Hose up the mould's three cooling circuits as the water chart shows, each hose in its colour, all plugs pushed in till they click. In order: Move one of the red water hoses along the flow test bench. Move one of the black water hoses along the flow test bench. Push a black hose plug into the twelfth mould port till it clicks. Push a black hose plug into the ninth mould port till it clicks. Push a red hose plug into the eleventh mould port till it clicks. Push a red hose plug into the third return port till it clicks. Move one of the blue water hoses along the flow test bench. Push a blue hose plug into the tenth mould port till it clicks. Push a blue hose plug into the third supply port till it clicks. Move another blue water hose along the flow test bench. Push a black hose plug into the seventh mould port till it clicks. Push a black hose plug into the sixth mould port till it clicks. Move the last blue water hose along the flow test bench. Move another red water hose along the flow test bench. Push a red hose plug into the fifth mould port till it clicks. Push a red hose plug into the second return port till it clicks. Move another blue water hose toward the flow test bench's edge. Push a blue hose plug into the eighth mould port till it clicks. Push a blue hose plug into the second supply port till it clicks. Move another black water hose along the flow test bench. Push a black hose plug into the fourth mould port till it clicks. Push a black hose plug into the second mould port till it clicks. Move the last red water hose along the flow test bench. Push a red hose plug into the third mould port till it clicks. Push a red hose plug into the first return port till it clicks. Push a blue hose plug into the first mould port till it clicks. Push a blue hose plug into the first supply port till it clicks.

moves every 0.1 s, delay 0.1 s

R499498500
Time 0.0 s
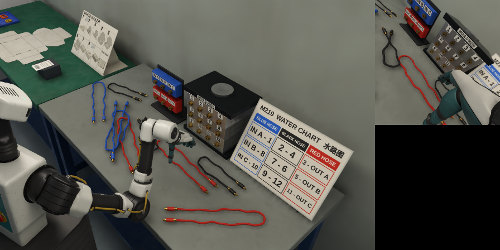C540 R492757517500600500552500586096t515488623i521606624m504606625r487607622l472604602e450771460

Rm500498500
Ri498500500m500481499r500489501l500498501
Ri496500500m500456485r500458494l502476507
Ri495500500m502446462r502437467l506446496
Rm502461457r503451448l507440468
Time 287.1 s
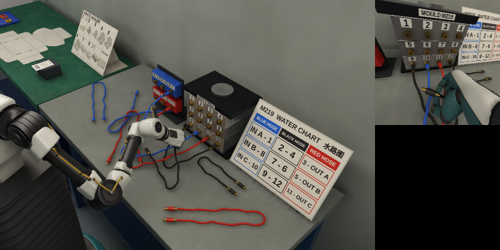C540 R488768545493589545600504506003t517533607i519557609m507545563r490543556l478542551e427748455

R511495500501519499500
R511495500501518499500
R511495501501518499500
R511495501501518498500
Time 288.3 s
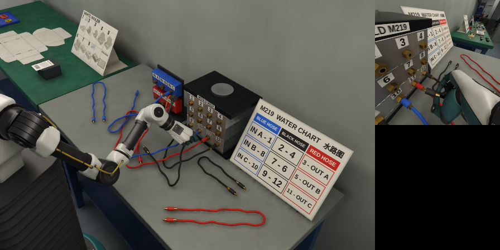C540 R507765547533586538575501433000t517535606i519555608m507545563r490543556l478542551e420753492

R510500506500509499500
R508501506500505499500
R505500504
R502500502500501499500
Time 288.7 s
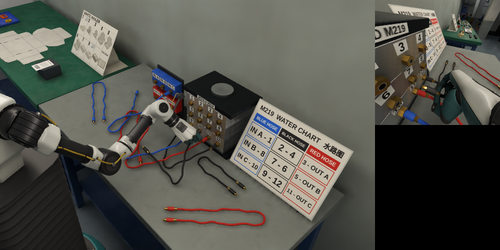C540 R512766549538586534567500425000t517535606i519555608m507545563r490543556l478542551e420750499

hold
R499498500
hold
hold
hold
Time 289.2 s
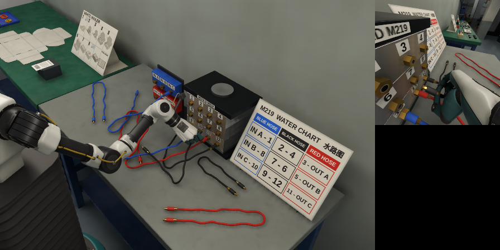C540 R512766549539586534566500425000t517536606i519555608m507545563r490543556l478542551e420750499

hold
R499497499
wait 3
R504499499500501500500
R509499499
R509498501
R506497502
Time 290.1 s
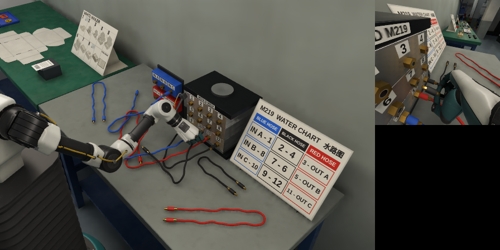C540 R515766549539586533566500425000t518536606i519555608m507545563r490543556l478542551e422748501

hold
R500497500
hold
hold
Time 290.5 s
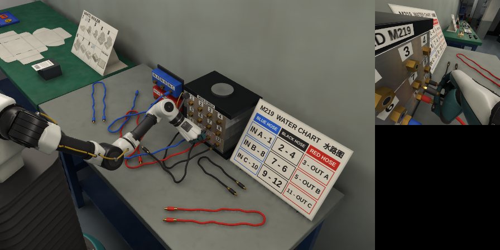C540 R516766550539586534566500425000t518536606i519555608m507545563r490543556l478542551e422747501

hold
R499498501
R500498502
R500497503
R501496503
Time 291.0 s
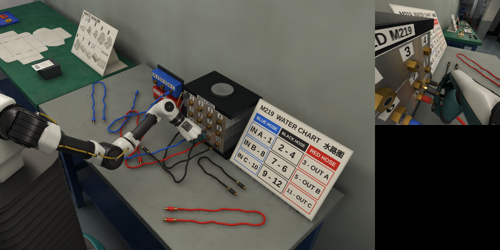C540 R517766550539586533566500424000t517536606i519555608m507545563r490543556l478542551e423746502

R502496503501500500500
R502498503
hold
R501496502
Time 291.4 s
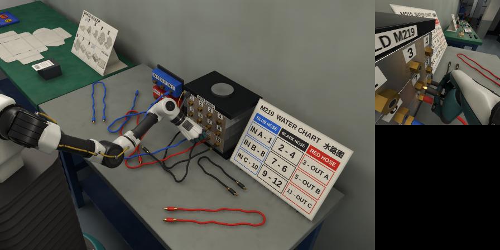C540 R518766551539586534565500424000t517536606i519555608m507545563r490543556l478542551e423745503

R500493502
R499491502
R499488503
R499487503
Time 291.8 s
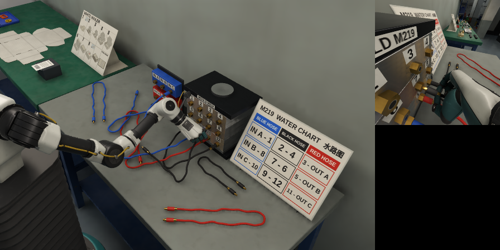C540 R517765551538586534565500424000t516536606i519555608m507545563r490543556l478542551e423745503

R499487504
R500487504
R500489504
hold
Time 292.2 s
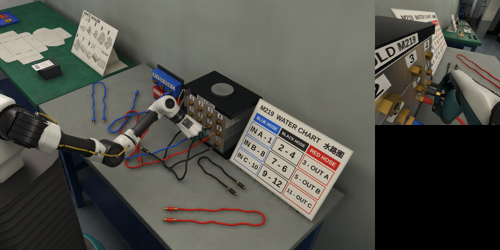C540 R517762552538586534565501424000t516536606i519556608m507545563r490543556l478542551e424744504

hold
hold
hold
hold
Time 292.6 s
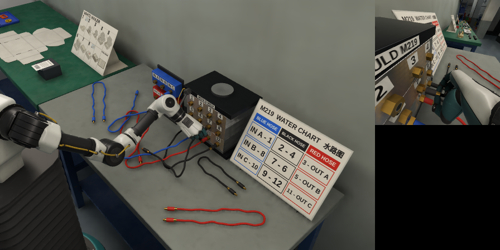C540 R517762552538586533565500424000t516536606i519556608m507545563r490543556l478542551e424744505

R499493504
R498492505
R499492507
R501493509
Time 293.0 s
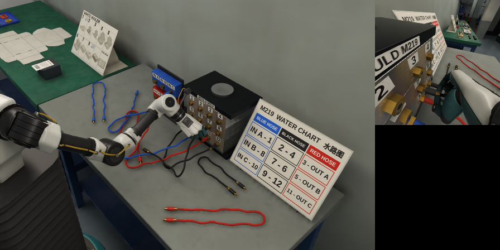C540 R517762552538586533565500424000t517536606i519556608m507545563r490543556l478542551e423744505

R503493511
R504493512
R505493512
R505493512
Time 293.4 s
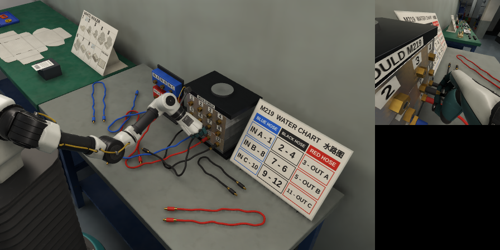C540 R518762554538587533565500424000t517537606i518557608m507545563r490543556l478542551e424742508

hold
hold
R503493507
R501493504
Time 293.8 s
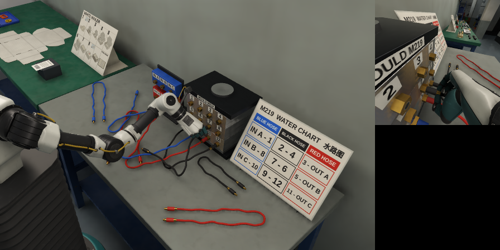C540 R518762554538586533564500424000t516537606i518557609m507545563r490543556l478542551e424742508

R501493503
hold
hold
R500495503t503517490i504481488
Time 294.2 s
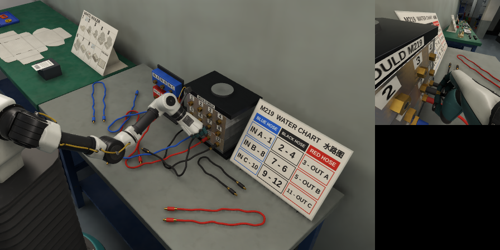C540 R518762554538586533565501424000t517537606i518557609m507545563r490543556l478542551e424743507

R499497501t503512493i503486491m500500503r500499502l500499501
R498497500t502501499i501498497m500499506r500498506l500499503
R497495500t501494501i500507499m499499510r500497507l501497506
R492485498500499500500t500492502i499508500m499499508r500499508l501498507
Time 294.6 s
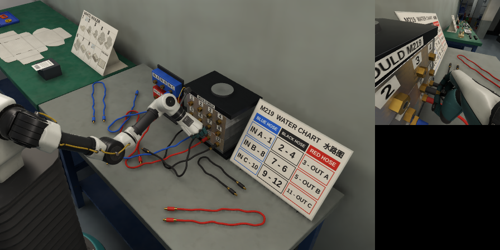C540 R518761554539586534565501424001t518535606i518560608m507544569r490540561l478540554e423744506

R486476496500497500500t500492502i499507500m500500505r500500506
R481478495499491501500t500497500i499503500m500500502r500500503
R478487497498486502500i500500499
R479496500497483502500i500499500
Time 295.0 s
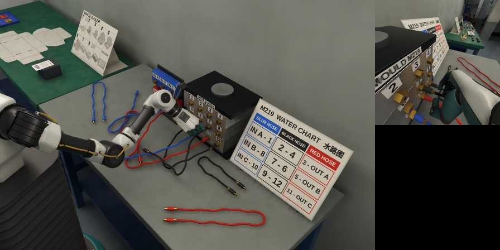C540 R511754553533587537574501432011t518529607i517566608m506543574r490540566l479539559e423747501

R480501502497481502500i500499500
R480503502498481502500
R480503501498481501500
R482503500497482501500
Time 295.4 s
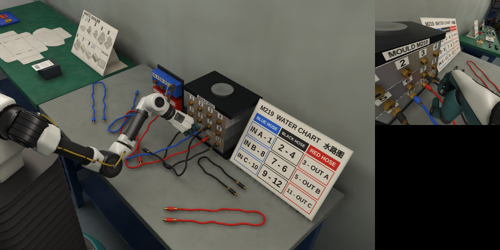C540 R502756553521589541589500454010t518529607i518565608m506543574r490540566l479539559e422751492

R483503499497482501500
R483503498497482501500
R483503497498482501500
R483502496498482501500
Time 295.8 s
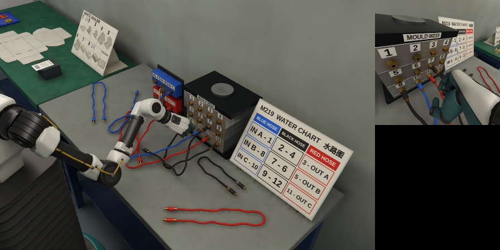C540 R495758553509591541598500479010t518529607i518565608m506543574r490540566l479539559e422753482

R482502496497481501500
R481501496497481500500
R481501496497482500500
R482502495497482500500
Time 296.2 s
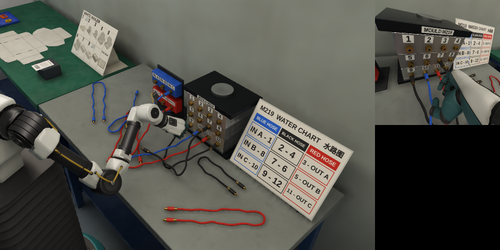C540 R487760551498593538600500506010t518529607i518565608m506543574r490540566l479539559e425752470

R482502495497482500500
R482501494497482500500
R481501495498482499500
R482501495498481499500
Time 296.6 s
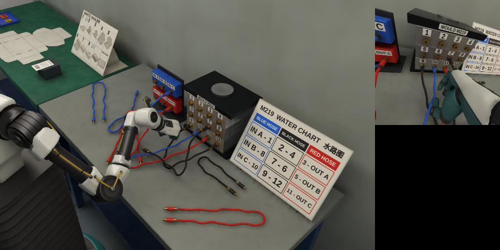C540 R480761549490594532595500532010t518529607i518565608m506543574r490540566l479539559e428747458

R482502495497481499500
R481502494497482499500
R479504494498482499500
R478505494498482499500
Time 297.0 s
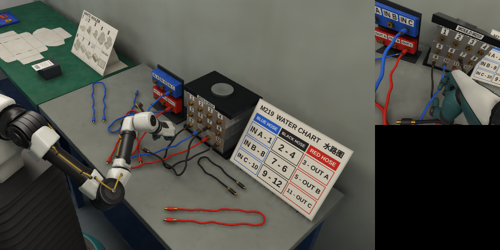C540 R472763546484596524583500556010t518529607i518565608m506543574r490540566l479539559e433738446

R478506494498482499500
R480507495498484499500
R484508496499487498500
R488510497499491499500
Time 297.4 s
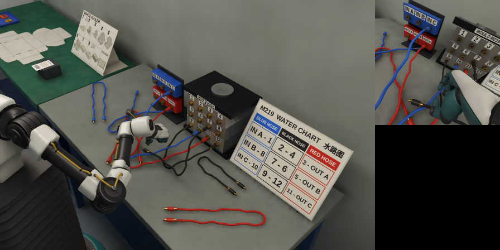C540 R464767543481597518568500573010t518529607i518565608m506543574r490540566l479539559e435729438

R491511498499495500500
R494508500500498500500
R497504500
R498501501
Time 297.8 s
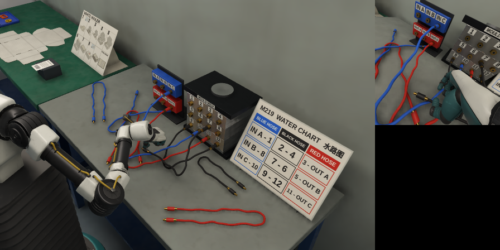C540 R461770542480597516564500577010t518529607i518565608m506543574r490540566l479539559e434731437

hold
R499499501
hold
hold
hold
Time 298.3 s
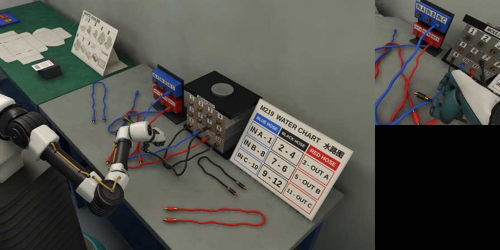C540 R461771542480597516564500577010t518529607i518565608m506543574r490540566l479539559e433731437

hold
R500499502
hold
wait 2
R497510504t500502500i500499500
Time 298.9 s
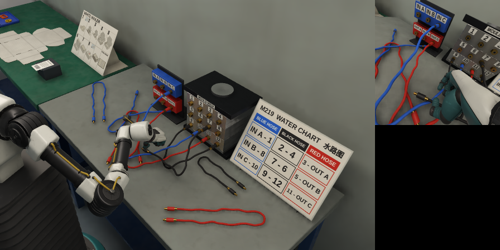C540 R461771543480597516564500577010t518529607i518565608m506543574r490540566l479539559e433732438

R495520507499500499500t500504498i501496498m500500499r500500499
R493525509t499503500i500497500m500500501r499500500
R493524509499501499500t500504498i501496498m500500499r500500499
R494522506499502499500t500500501i500499501m500500501r500500501
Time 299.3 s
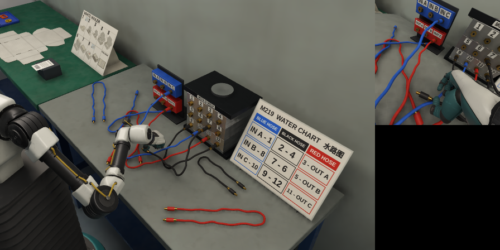C540 R460779545481597516564500577006t517532606i518562607m506543574r490540566l479539559e422749446

R496518503498502499500t500502499i500497499m500500499r500500499
R497511501t500498501i500501501m500500501r500500501
R497507499i500501501
hold
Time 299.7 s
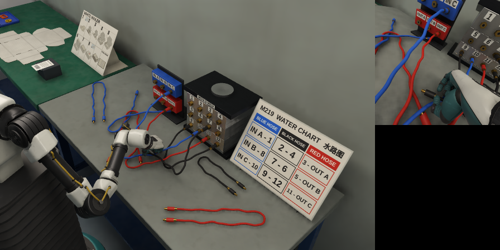C540 R458786546482597514566501575004t518533606i518561607m506543574r490540566l479539559e416755450

hold
hold
hold
Rt500498502
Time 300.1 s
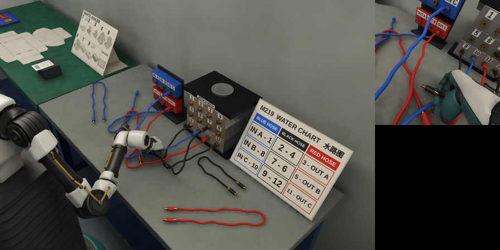C540 R458787546482597514566501575004t518533605i518562608m506543574r490540567l479539559e416755449

Rt500497502
R499500500
R499502500
R499503500
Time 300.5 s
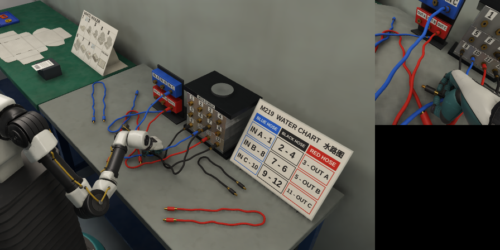C540 R458787546482597514566501575004t518533606i518562608m506543574r490540567l479539559e416755450

R498503500t500497502
R498502500t500496502
hold
R499501500
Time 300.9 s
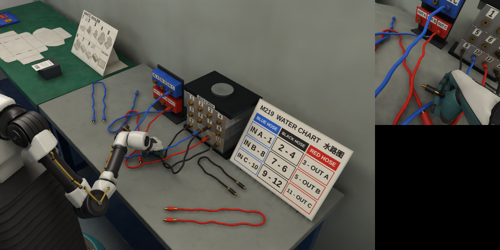C540 R458788546482597514566501575004t518534606i518562608m506543574r490540567l479539559e415755450

hold
Rt500495503
hold
hold
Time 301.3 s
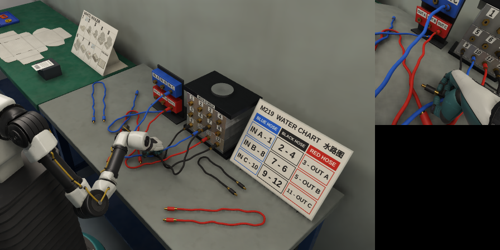C540 R459788546482597514566501575005t518533606i518562608m506543574r490540567l479539559e415755450

hold
hold
Rt499495502
R498502499
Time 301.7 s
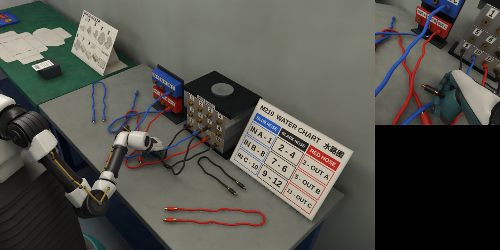C540 R459788546482597514566501575005t518533606i518562608m506543574r490540567l479539559e415755450

R498504499
R498505499
R498506499r500500499
R498505499500500500500t501496502
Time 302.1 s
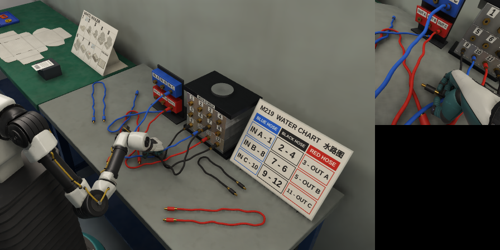C540 R459789546482597514566501575005t516532606i518562608m506543574r490540567l479539559e415756450

R497505499t501496501
hold
Rt501496501
R498504500
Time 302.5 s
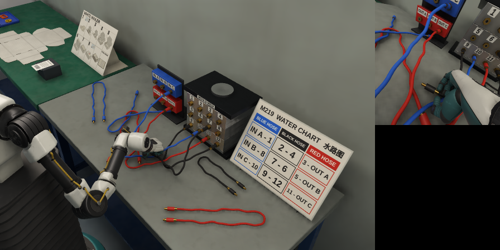C540 R459789546483597514566500575005t517533604i518562608m506543574r490540566l479539559e414756450

hold
Rt501496502
Rt501495502r499501500
hold
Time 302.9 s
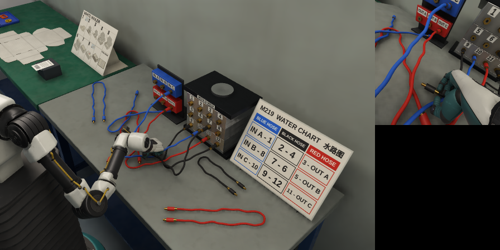C540 R459789546483597514566500575005t517532604i518562608m506543574r490540566l479539559e414756450

Rt501496503i500496500
R498502500t500499503i500495500
R498500500t500500503i500497500r501500500
R498500500t500501503i500501500
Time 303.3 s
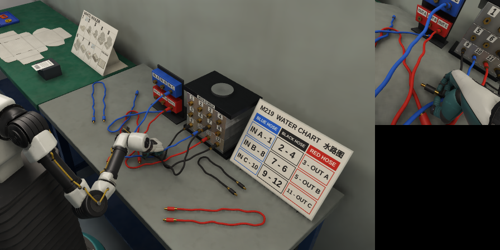C540 R459789546483597514566501575003t517533604i518559608m506543574r489541566l479539559e414756450

Rt500502502
Rt500502501
Rt500503501
Ri500500499
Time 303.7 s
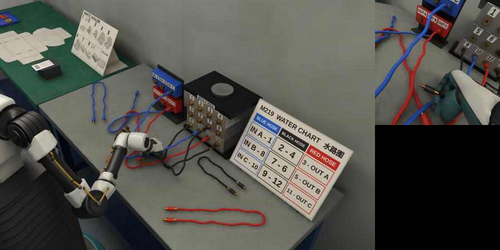C540 R458789546482597514566501575001t518536605i518560609m506543574r490541566l479539559e414756450

R499501500t500502499i501494497m500500499r500500499
R499498500t501509495i502487493m500500497r500500497l500501498
R499494501t502515491i503482489l501500497
R499489501i504483490m500500497r500500497l501501497
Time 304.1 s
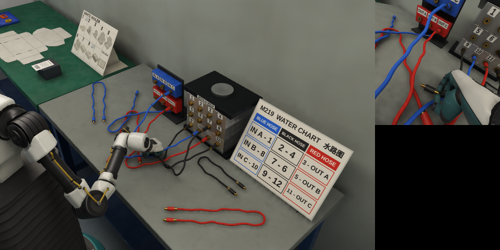C540 R458789546482597514566501575000t518538605i518558607m506543572r490541564l479539558e415755450

R499485501m500500497r500500497l501501498
R499487501t502515491m500500497l500500498
R499493501t502513493i503486492m500500497r500500497l500500498
Rt501508496i502490495m500500497l500500498
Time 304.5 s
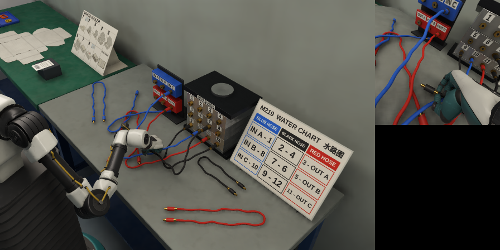C540 R458784546482597514566501575000t518538605i518557607m506543569r491541561l479540555e417754449

Rt501506497i502492496m500500497r499500497l500501498
Rt501507497m500500497l500501498
R500498500m500500497r500501498l500501498
R501491499500501500500
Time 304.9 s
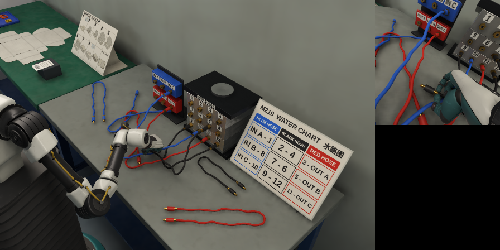C540 R458784546482597514566501575000t518537605i519558608m506543565r490541558l478541552e417754449

R504483499500502500500m500501499r500501499l500501499
R509482500501507501500
R513484502502512501500
R515488504502516502500m500501499r500501499
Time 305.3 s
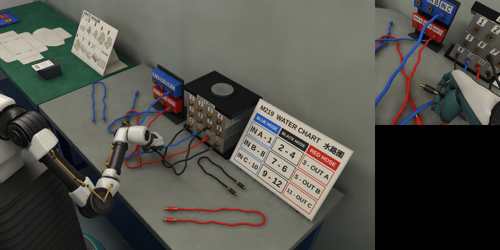C540 R461779546482597517571501570000t518537605i520558608m506544563r490542557l478542551e421750448

R516490505502517502500
R516491505503518502500
R515492505503519501500
R514492504503518501500t501508496i501490495r499501500
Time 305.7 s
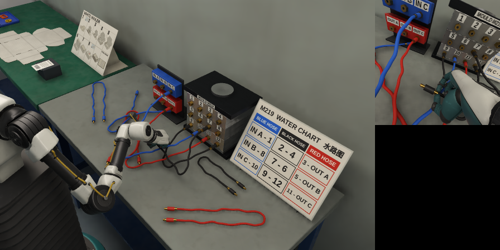C540 R469775548485596524586501551000t518537605i520558608m506545562r490542556l478542551e420753454

R513492504503518501500t501510495i501489494
R513493504503518501500t501511494i501488493
R512494504503518500500
R512494504503518500500
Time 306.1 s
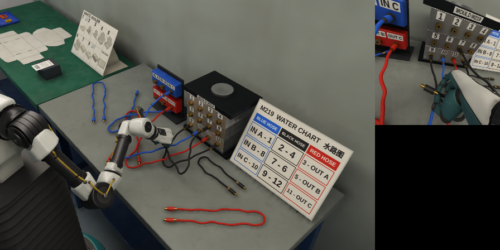C540 R475773550490594532596501526000t518537605i518557608m506545562r489543556l478542551e418757462

R511493504503518500500
R511493504503518500500
R512493504503518500500
R512493503503519499500
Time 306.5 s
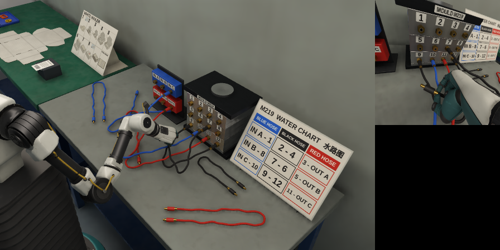C540 R480770551499593538600501501000t518537605i518557608m506545562r489543556l478542551e415759472

R511493503503519499500
R510493504503518499500t502512493i503487492
R511493504503518499500
R512493504503518499500
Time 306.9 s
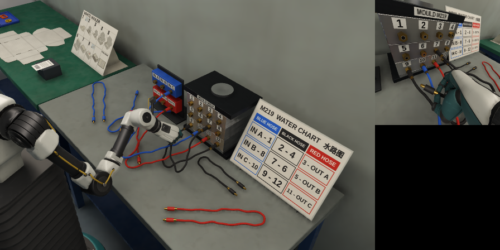C540 R486768553510591541597501474000t518537605i518557608m506545562r489543556l478542551e413760483

R513493505502518498500t502512494
R513493505502518498500
R512494505503518498500
R513495506503518498500
